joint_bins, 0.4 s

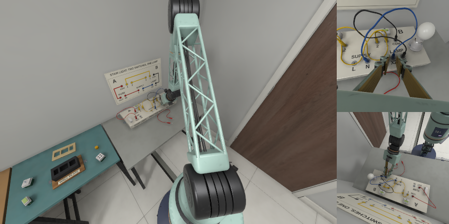R joints 33 51 121 -22 -32 7, 777 -409 874, 61 -16 -77, -28 -96 -2, 26. Torso joints 197. Base. Camera 44 156 1631, 55 -47 -69, -65 -76 0

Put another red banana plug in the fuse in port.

119 105 125 111 201 117 38 128 128 128 128
